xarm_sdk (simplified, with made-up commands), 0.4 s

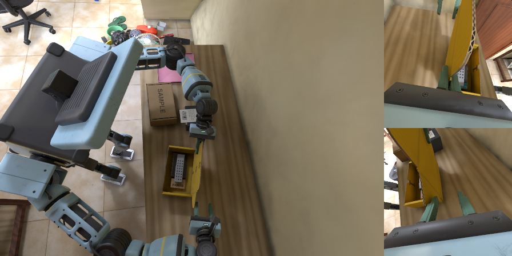R 652 -197 150, -9 73 -68, 99 12 1, 46. L 583 24 161, 10 -73 -67, -99 -13 0, 3. Base. Camera 501 -232 1022, 3 38 -92, 97 22 12
right.set_servo_cartesian([652.4, -197.5, 150.1, 179.3, -47.3, 97.7])
right.set_gripper_position(358)
left.set_servo_cartesian([583.4, 23.8, 161.3, 179.9, -47.7, -82.2])
left.set_gripper_position(20)
base.move(0.0, 0.0, 0.0)

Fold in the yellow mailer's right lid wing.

right.set_servo_cartesian([615.5, -199.2, 149.3, 179.3, -47.3, 97.6])
right.set_gripper_position(359)
left.set_servo_cartesian([583.2, 23.7, 156.3, 180.2, -47.8, -82.3])
left.set_gripper_position(4)
base.move(0.1, 0.0, 0.0)
